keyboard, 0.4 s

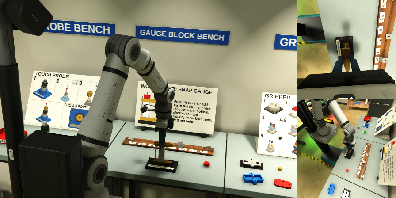R 80 733 1438, 0 100 0, 22 0 98, 23. Camera 847, 1 35 94, 100 -3 0

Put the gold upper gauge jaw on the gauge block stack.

> f8 z19
